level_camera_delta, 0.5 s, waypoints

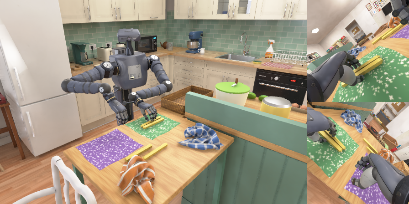R -206 606 1122, 0 100 0, 82 0 -57, 36, tips 15 21 124, 21 72 126, 4 72 126, -13 73 122, -27 74 109. L -32 651 1213, 38 83 -41, -56 56 61, 29, tips 15 -24 125, 21 -69 125, 4 -68 125, -13 -70 122, -28 -71 110. Base. Camera 679, -1 40 92, 100 2 0

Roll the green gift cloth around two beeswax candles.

R557525568502496495506t500497500i500503500m500503500r500503500l500503500 L512480596540517537513t500506500i500493500m500493500r500494500l500494500
